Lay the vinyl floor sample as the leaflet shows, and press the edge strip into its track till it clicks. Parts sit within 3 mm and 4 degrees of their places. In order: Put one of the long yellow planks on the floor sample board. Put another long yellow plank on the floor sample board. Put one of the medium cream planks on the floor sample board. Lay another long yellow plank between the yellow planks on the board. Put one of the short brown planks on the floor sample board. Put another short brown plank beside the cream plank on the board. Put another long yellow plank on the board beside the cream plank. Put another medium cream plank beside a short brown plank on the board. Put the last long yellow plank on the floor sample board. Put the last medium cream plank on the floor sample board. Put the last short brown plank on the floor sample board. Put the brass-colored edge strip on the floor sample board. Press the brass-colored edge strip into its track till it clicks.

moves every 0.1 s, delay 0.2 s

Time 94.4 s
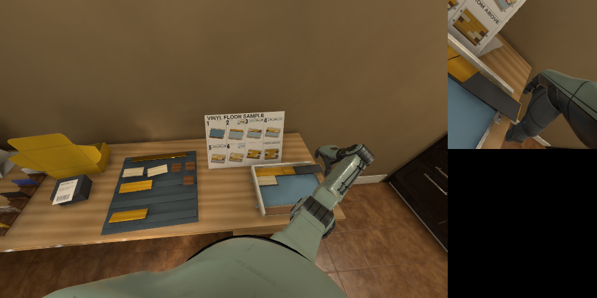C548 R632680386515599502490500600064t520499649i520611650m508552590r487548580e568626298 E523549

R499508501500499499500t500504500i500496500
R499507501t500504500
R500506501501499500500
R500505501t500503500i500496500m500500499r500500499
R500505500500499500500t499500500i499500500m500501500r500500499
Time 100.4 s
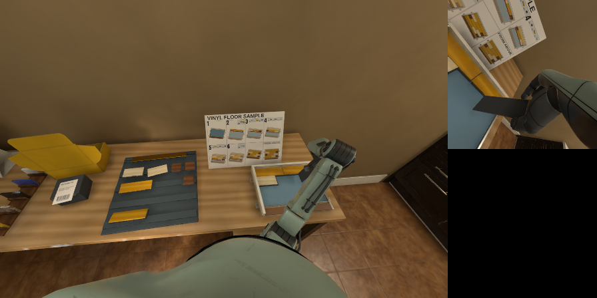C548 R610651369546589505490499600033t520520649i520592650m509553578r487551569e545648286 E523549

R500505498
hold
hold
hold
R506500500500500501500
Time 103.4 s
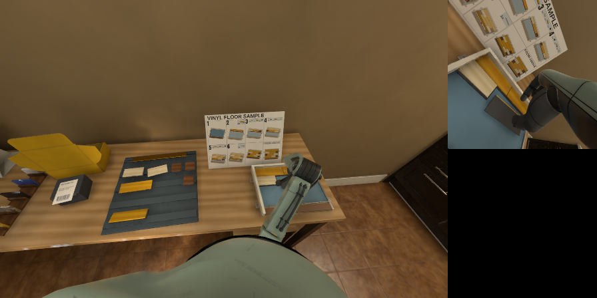C548 R583668363536593504491500600023t520527648i520585649m509553578r487551569e528659273 E523549

Rt499497501m499500508r500499507
R500502500500500501500t499498501m500500507r500499507
Rm500500503r500500503
R500500500m500500503 B500500500
Rt500498500i499503500
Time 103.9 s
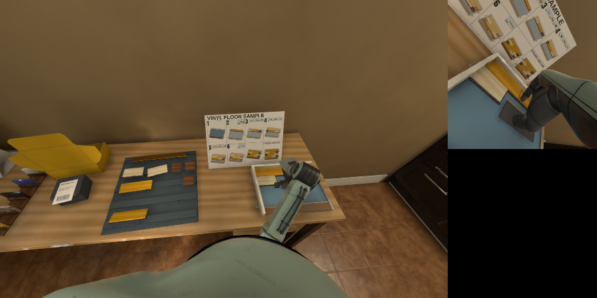C548 R580675363526596502491500600023t519527649i520586650m508553587r487549577e527660271 E523549

Rt500488502i499512502
Rt500479502i499526501
Rt500469500i499530499
Rt501475498i501520498
Rt501483497i502513497
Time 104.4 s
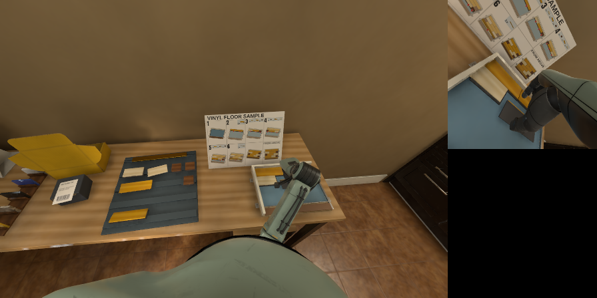C548 R580675363526596503491500600049t519511651i518605652m508553589r487549579e527660271 E523549

Rt500491498i501507498
hold
hold
hold
R501500500t500502501i500499500
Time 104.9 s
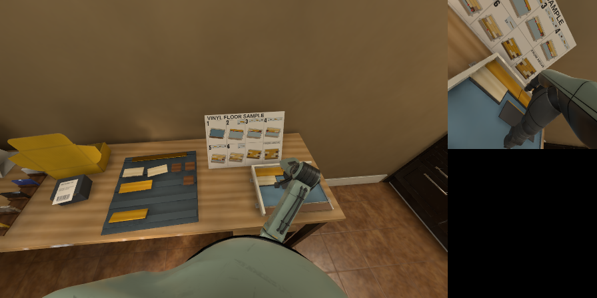C548 R580675363527596503491500600082t520488648i520624649m508553589r487549579e527660271 E523549

R506500501500500503500t500509501i500496501
R511501501499499505500t500512501i500493501
R514502501499499506500t500513500i500491501
R514503501500500507500t500511500i500490501
R513502501500500507500t500511500i500490500
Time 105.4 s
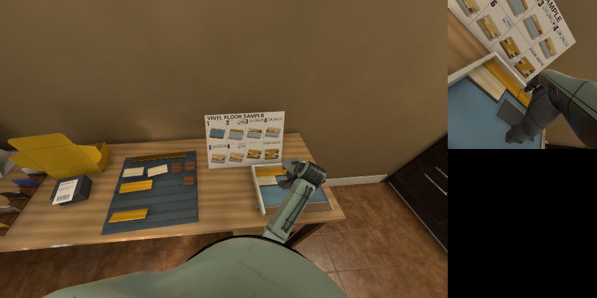C548 R583676363522598502490500599069t520497649i520619650m508553589r487549579e530659272 E523549

R512503501499499506500t500510498i500490500
R512503502499499505500t500507497i500490498
R511504501500500505500t500505494i500490492
R510504501500500505500t500504493i500495495
R510504500500500504500i500496493
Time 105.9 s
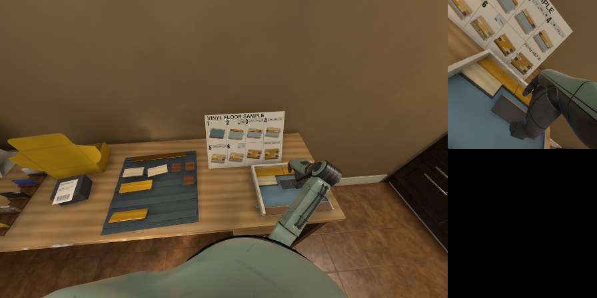C548 R589677364510599501489500599045t520513646i520602649m508553589r487549579e537656276 E523549

R509504501500499504500t500502498i500499500
R508505501499499504500t500504499i500495499m500500498r500500499
R506505501499500503500t499500499i500499498m500500501r500500501
R504505500500500502500t500499498i500500497m500500501
R503505500r500500501
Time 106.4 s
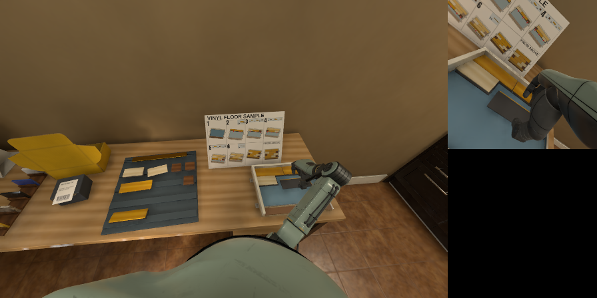C548 R594680364502600500488500599036t520518640i520595643m508553588r487549579e543653279 E523549

R502505500
R501503500
hold
hold
R501505500
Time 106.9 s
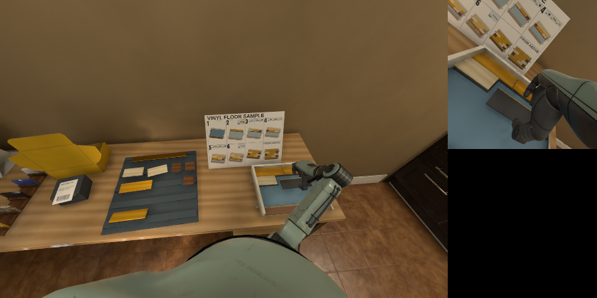C548 R595682364500600500488500599038t520517639i520596640m508553590r487549580e544652279 E523549

R502510500500501501500
R502513500
R501512500500500500500
R500510500
R500507500
R500505500
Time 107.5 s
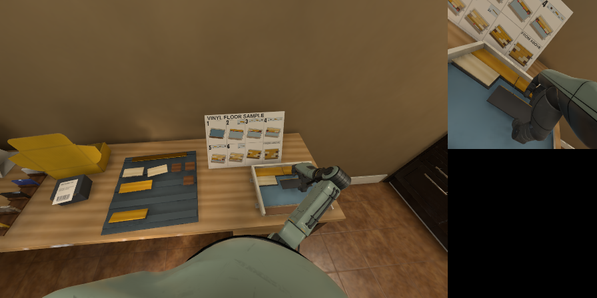C548 R595687364499600500489500599038t520517639i520596640m508553590r487549580e544653278 E523549

R500503500
hold
hold
R500503500t501504494i501497494
Rt502507490i502493490
R500503500t502510492i502491492
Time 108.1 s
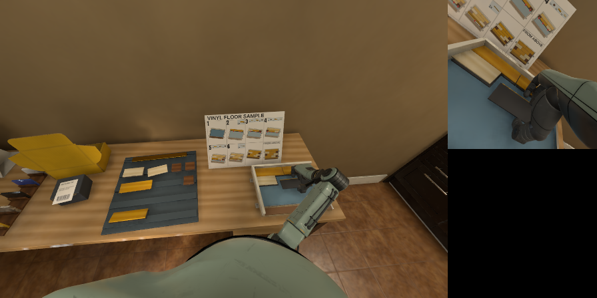C548 R596689364500600500488500599038t520516638i520596640m508553590r487549580e543653278 E523549

R500502500t502510495i502490496
R500502500t500499502i500501500
R500503500t500502499i500497498m500500498r500500498
Rt500505498i501495497m500499496r500500496
R500503500t500503498i500497499
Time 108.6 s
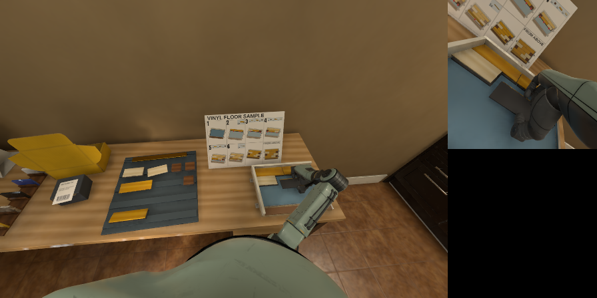C548 R596691364500600500488500599027t522524630i522588631m508553590r487549580e543653278 E523549

Rm500500496r500500496
Rt500504499m500500496r500500497
Ri501496499m500500496r500500497
Rt500505498i501495499m500500496r500500497
hold
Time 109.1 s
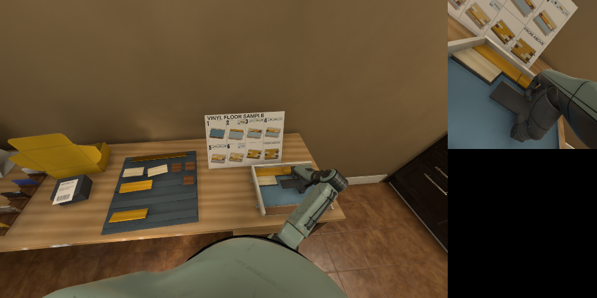C548 R596691365500600500488500599027t522524629i522588630m508552584r487549575e543653278 E523549

Rt500506498i501494499m500500496r500501497
hold
R499500500m500501497r500501497
R499498500
R500496500m500502498r500501498
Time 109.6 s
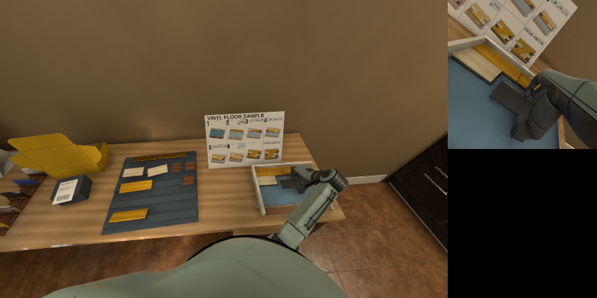C548 R596691365500600500489500599027t522524629i522588630m508552578r487550570e543653278 E523549

R500493500
R500491500
R500491500
R500491500t500507498i501492498r500501499
R500491500
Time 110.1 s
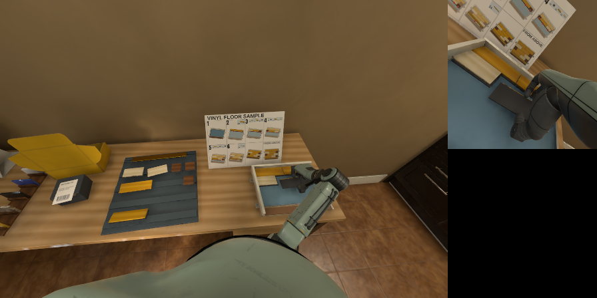C548 R595689364500600500489500599028t522524629i523588630m508554576r487551568e543653278 E523549

R500494500
hold
hold
R506499501
R513499501
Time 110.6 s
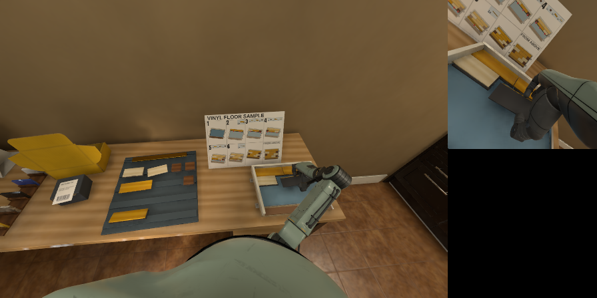C548 R595685364500600500488500599028t522524629i522588631m508554576r487552567e544652278 E523549

R522498502500500499500
R530498502500501498500
R535500501501501497500
R536502500501501496500
R529507501500501496500
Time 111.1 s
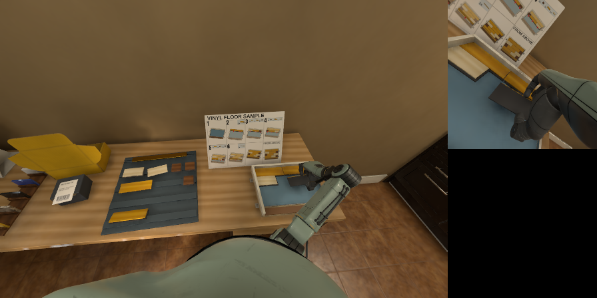C548 R607685365502600500489500599028t522524629i522588631m508554576r487552567e550649281 E523549

R520511501500501497500
R510511500
R503506500
R500503500
hold
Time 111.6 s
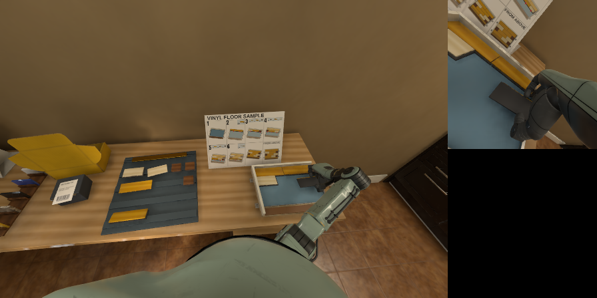C548 R618689365505600500490500600028t522524629i522588631m508554576r487552567e556644283 E523549

hold
R499502500t500504499i500496499
Rt500500499i500500501
Rt500499500i500501500
hold
Rt500498500i500502500
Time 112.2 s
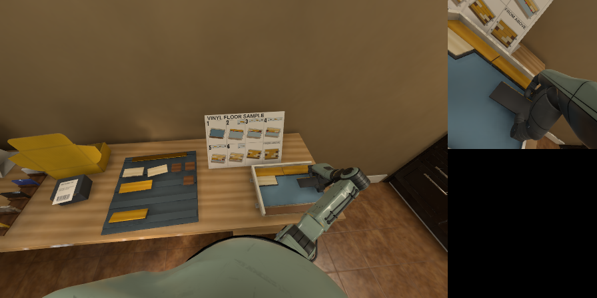C548 R618689366506600501490500600028t522524629i522588630m508554576r487552567e556645283 E523549

Ri500502502
Rt499495506i499504506m500500501r500500501
Rt497492512i497507513m500499506r500498506
Rt497493511i496512515m500499507
Rt496497506i496514513m500500507r500499506
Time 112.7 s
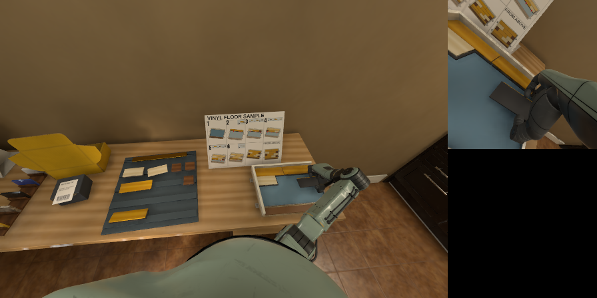C548 R618689366506600501490500600033t521520633i522589633m508554576r487552568e556645283 E523549

Rt500500502m500500507r500499506
Rt500500501i497515504m500499506r500499506
Ri499510501m500499505
R501506499t501500500i500504499
R500505499r500500501
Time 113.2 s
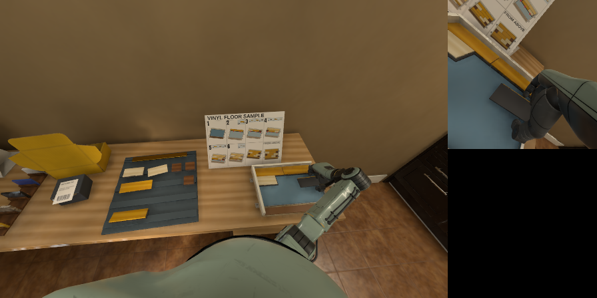C548 R618688366506600503490498599042t519515642i519599647m508553588r487549578e556645283 E523549

R501504501i500503499
R501502501i500501499
R500500500i500501499
R500495500i500500499
R502489501
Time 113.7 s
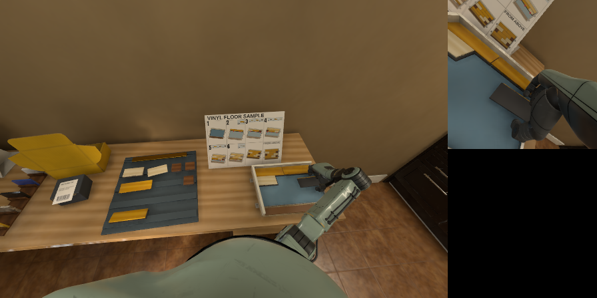C548 R618688365506600502490499600043t520515642i519601645m508553589r487549579e556645283 E523549

R507482501499500502500i500497499
R513478501499500505500i500497499
R520478502500500507500
R525483503500500507500
R525489503499500505500
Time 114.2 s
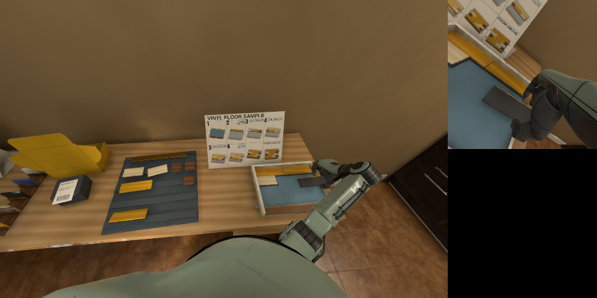C548 R622680366501600500490500600041t520515642i519599644m508553589r487549579e561641285 E523549

R521494502
R513498501
hold
hold
hold
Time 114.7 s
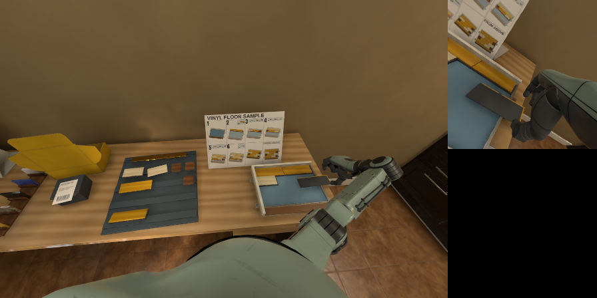C548 R632676367495600499490500600041t520515642i519598643m508553589r487549579e573628289 E523549

R500500500t499499501i500501501
Rt500493504i500507504
Rt501484506i500517506
Rt500478505i501521504
Rt497481502i501517501
Rt502489500i501509499
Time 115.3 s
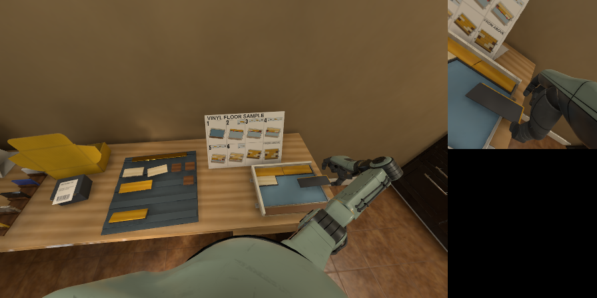C548 R632676367495600499490500600053t520507646i519607648m508553589r487549579e573628289 E523549

Rt500495499
hold
hold
hold
hold
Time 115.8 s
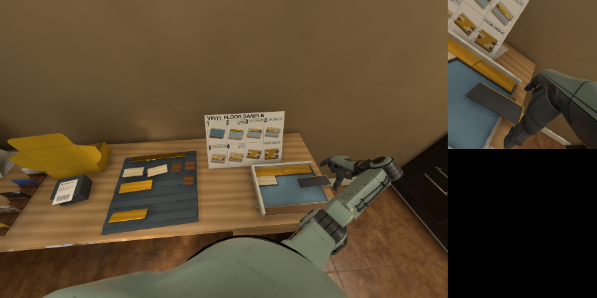C548 R632676367495600499490500600082t519487647i520625648m508553589r487549579e573628289 E523549

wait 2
R500503500t500507501i500492501
R500506501500500501500t500511501i500488501
R500508501t500513501i500487501
R501509501500500501500t500511500i500489500
R500509501500500502500t500511500i500490500
R500509501t500511500i500490500
R501509500500500501500t500511500i500490500
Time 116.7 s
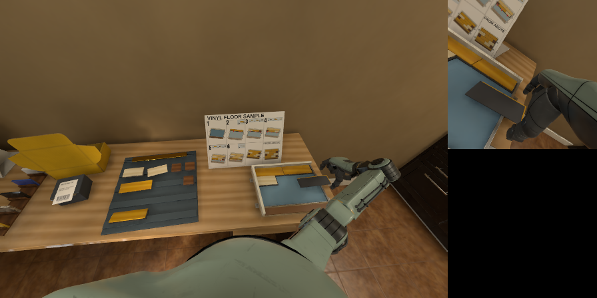C548 R632679367494600499490500600060t520501649i520610650m508553589r487549579e573627290 E523549

R500509500t500511500i500489500
R500508501500501501500t500510500i500489500
R500508501t500510500i500489500
R500505501500500501500t500509500i500496500
R500504500t500499500i500499500
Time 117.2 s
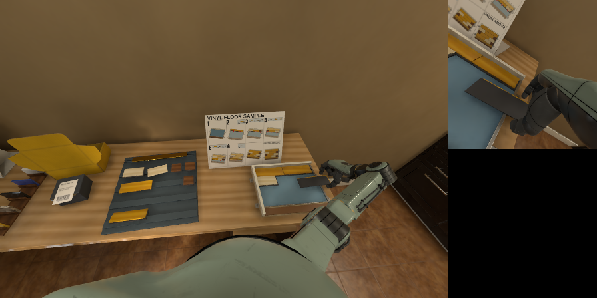C548 R632684368491600499491500600036t520518649i520593650m508553589r487549579e574626290 E523549

Rt501502499i501496499m500500498r500500498
R500501500t501503499i501494499m500500496r500500496
Rt500506499i500493499
Ri500494500m500500496r500500497
Rm500500496r500500497
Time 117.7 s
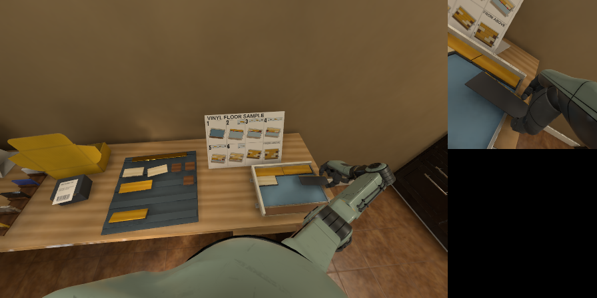C548 R632686368490599499491500600032t520520648i520589649m508553587r487549577e575624290 E523549

Rt501506500i501494500m500500496r500500497
Rt501507499m500500496r500500497
hold
Rt500507499i500494499m500501497r500501498
hold
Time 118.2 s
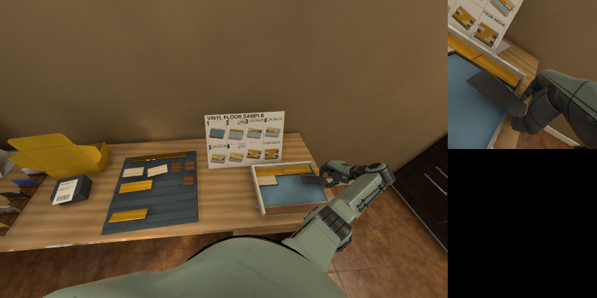C548 R633686368490599499491500600029t519521649i520587650m508553581r487549572e575625290 E523549

hold
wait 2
Rt500503500i500497500
Rt501500500i500500501
Rt500499500i500501500
hold
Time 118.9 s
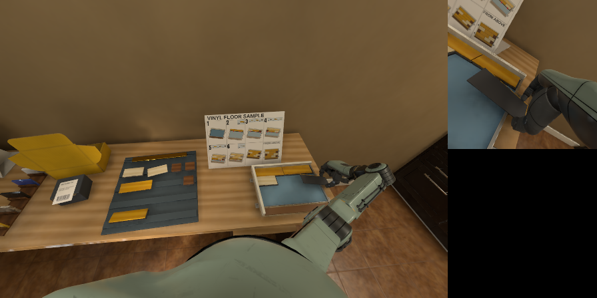C548 R632686368490599499491500600030t519521648i519587650m508554578r487550571e575625290 E523549

Rt500499500i500502499
Rt500498500i500502500
Rt500494500i500506500m500500501r500500501
Rt500491500i500512500m500499505r500499504
Rt500494500i500513500m500499508r500499506
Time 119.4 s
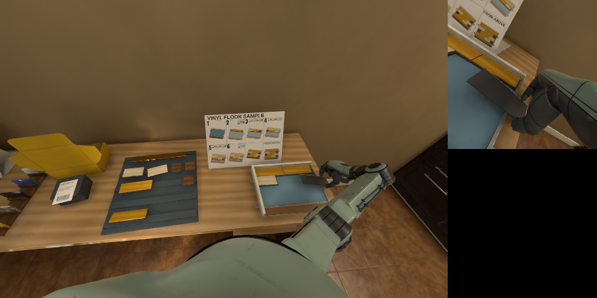C548 R632686368490599499491500600032t519520648i519589650m508554578r487550571e575625291 E523549

Rt500498500i500508500m500499508r500499506
Ri500501500m500500506r500500505
Ri500497500r500500503
Rm500500502
R500500500
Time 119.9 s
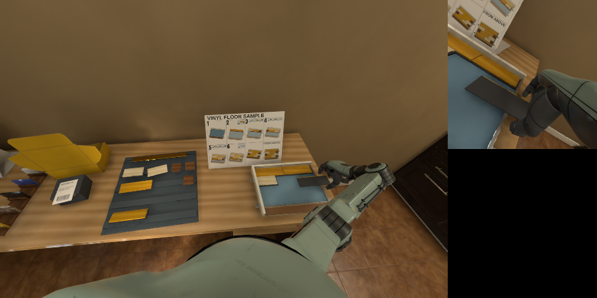C548 R632686368490599499491500600045t519513648i519602650m508552588r487549578e575625290 E523549

R500501500
hold
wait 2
R500499501t500504500i500496500
R500499501499501500500t500507500i500493500
Rt500510500i500490500
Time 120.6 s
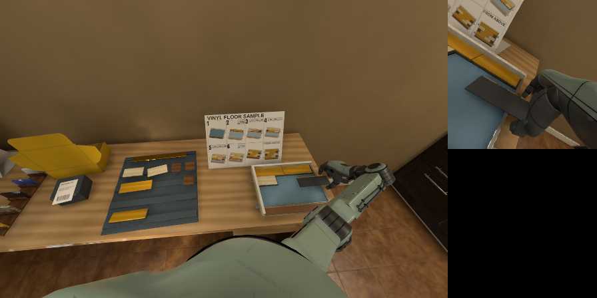C548 R632686368490599499491500600043t519513648i519599650m508552589r487549579e575625290 E523549

Rt500501500i500498500
Rt501503500i501496500m500500499r500500499
Rt501506499i501494499m500500496r500500496
hold
Rt500507499i500493499m500500496r500500496
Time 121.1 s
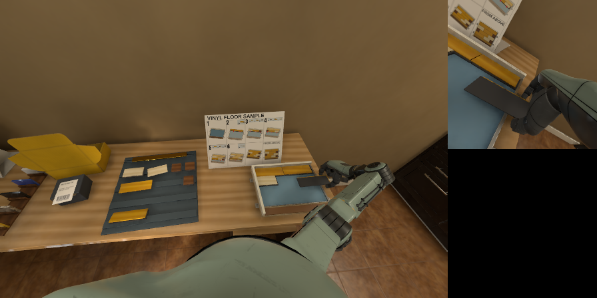C548 R632686368490599498492501600034t519519649i520592650m508552589r487549579e575624291 E523549

Rm500500496r500500497
Rm500500496r500500497
Rm500500496r500501497
hold
Ri501493500m500500496r500501497
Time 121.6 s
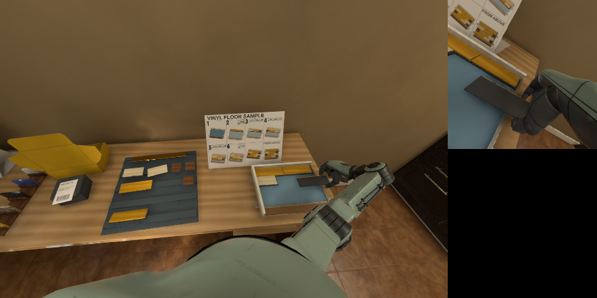C548 R632686368490599498491501600033t519520648i519591650m508552581r487549572e575624291 E523549

R499495500501500500500
R499490499501499500500
R498487498500499502500m500501499r499501499
R497483499500500504500
R494478500500500506500
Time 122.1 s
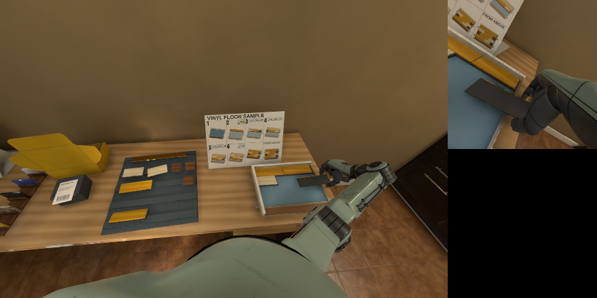C548 R632684368490599499491500600033t519520648i519591650m508552578r487550569e575625290 E523549

R491475500499500507500
R488474499499500508500
R484474498499500509500
R481476498499500509500
R478478498499499509500
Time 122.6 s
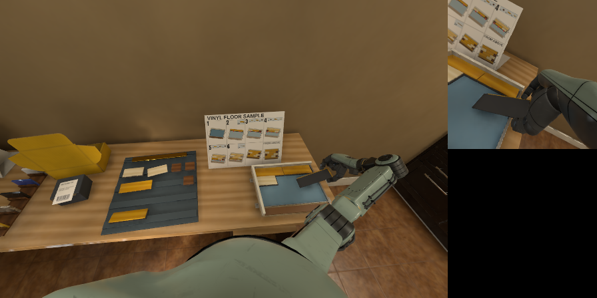C548 R627671367478598498491500600033t519520648i519591650m508553577r486551569e576623291 E523549

R476482498499499507500
R476484498500500505500
R481481498500500502500
R487477499500500499500
R491480500500500494500
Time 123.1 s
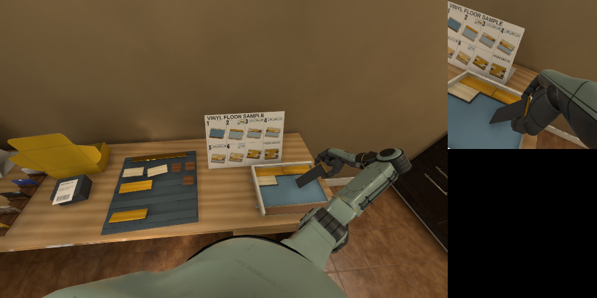C548 R614660366467594497491500600033t519520648i519591650m508553577r486551569e573627290 E523549

R493487500501500489500
R494492500501499485500
R494496500501499483500
R494498500501500482500
R494499499501500481500
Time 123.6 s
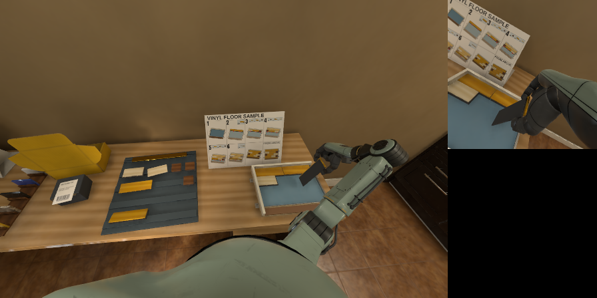C548 R611652366486599499490500600033t519520648i519591650m508553577r486551569e567633290 E523549

R493500499502500481500
R493501499502500481500
R493501500501500482500
R493502500501500482500
R493503500501500482500
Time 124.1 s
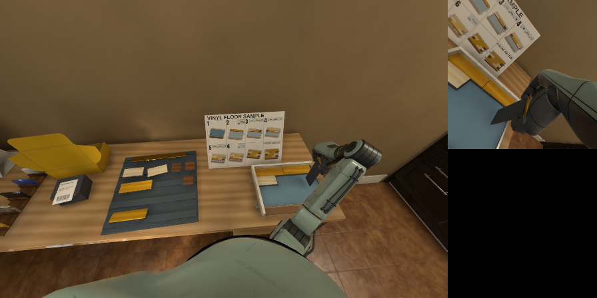C548 R609652366522597503491499600033t519520648i519591650m508553577r486551569e554644287 E523549

R492504499501500482500
R493504499501500483500
R495504499501499486500
R497502500501499492500
R499500500500500497500
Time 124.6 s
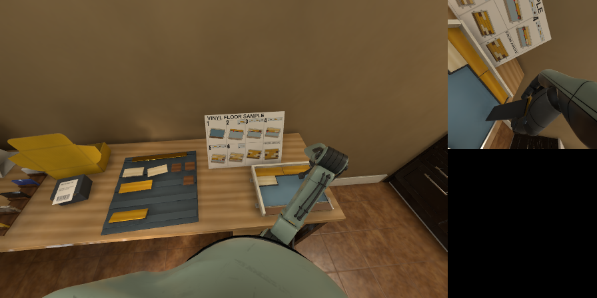C548 R607653365552585505491500600033t519520648i519591650m508553577r486551569e540653281 E523549

hold
hold
R499503500
R498507500
R497509499
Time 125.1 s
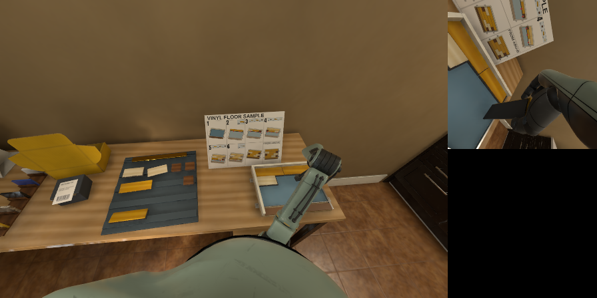C548 R606653365556583505490500600033t519520648i519591650m508553577r486551569e537654280 E523549

R495509499
R490507499
R484505499
R481507499500500501500
R480509499500500502500
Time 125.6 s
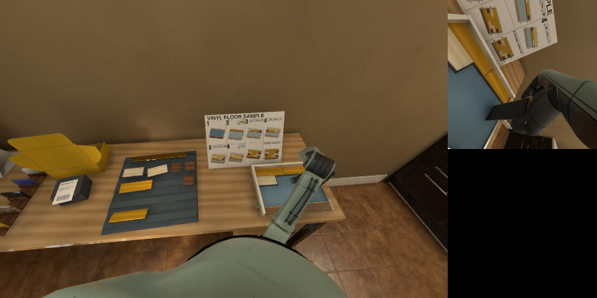C548 R603657365556582505491500600033t519520648i519591650m508553577r486551569e534656278 E523549

R479510498500500504500
R478512498499500507500
R478514498499500509500
R479517498499500510500
R481520498499500511500
